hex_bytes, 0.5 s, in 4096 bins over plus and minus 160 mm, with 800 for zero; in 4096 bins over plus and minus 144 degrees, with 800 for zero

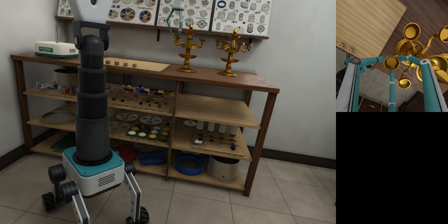R 51 -34 1534, 2 100 0, 99 -2 -12, 41, tips 0 -28 199, 22 13 199, -23 14 199. Base. Camera 1016, 3 33 94, 100 -10 0

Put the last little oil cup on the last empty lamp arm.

8057F988A7FC801800D91800800800800800800800800800800800800
